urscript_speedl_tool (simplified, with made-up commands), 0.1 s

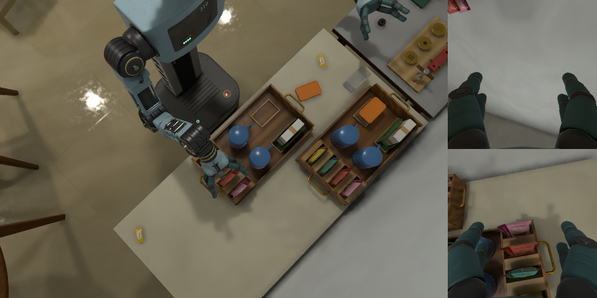R 2 1037 50, 43 73 -53, -82 6 -57, 112, tips 18 -64 132, 19 65 131, -19 64 131, -19 -64 131. L 536 967 574, 36 -25 -90, 90 -18 41, 112, tips 19 66 131, 19 -66 131, -19 -67 131, -19 66 131. Base. Camera 2021, -1 99 15, 100 1 0

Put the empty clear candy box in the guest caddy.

right: speedl(in_tool([0.009, 0.115, -0.055, 0.12, 0.07, -0.36]), a=5)
right: rq_move(0)
right: set_thumb([0.000, 0.000, 0.000])
right: set_index([0.000, 0.000, 0.000])
right: set_middle([0.000, 0.000, 0.000])
right: set_ring([0.000, 0.000, 0.000])
left: speedl(in_tool([0.010, 0.006, 0.031, -0.24, -0.22, -0.60]), a=5)
left: rq_move(0)
left: set_thumb([0.000, 0.000, 0.000])
left: set_index([0.000, 0.000, 0.000])
left: set_middle([0.000, 0.000, 0.000])
left: set_ring([0.000, 0.000, 0.000])
set_base([0.000, 0.000, 0.00])
